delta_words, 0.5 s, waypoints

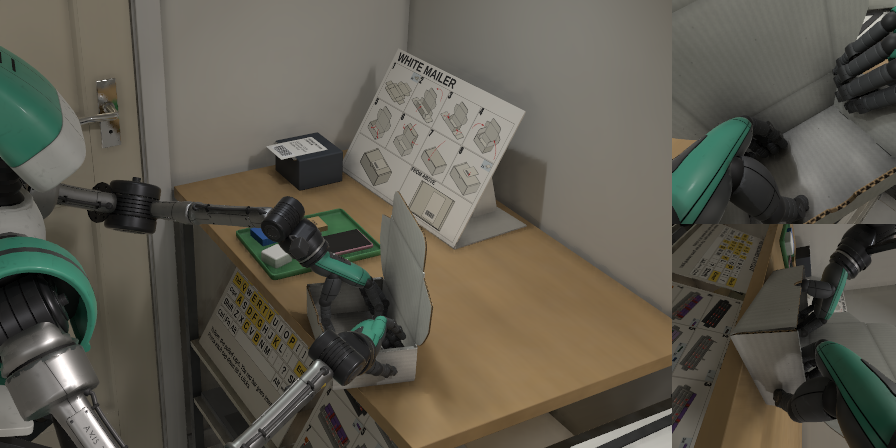R 108 979 1314, 64 72 28, -23 -17 96, 14, tips 17 46 122, 21 77 125, 4 75 125, -12 73 121, -27 81 110. L 50 995 1454, 8 96 -27, -99 6 -11, 63, tips 18 -9 124, 21 -87 125, 4 -87 125, -12 -90 121, -27 -89 109. Base. Camera 1834, 1 48 88, 100 -2 0

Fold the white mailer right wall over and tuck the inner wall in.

R right 2 up 1 tipaway 3 tipleft 1 close 14t503529484i499486497m500488496r500496499l500500500 L left 2 down 14 tipleft 1 open 2t497502500i500501500m500500500r499502501l500498499 B500500500
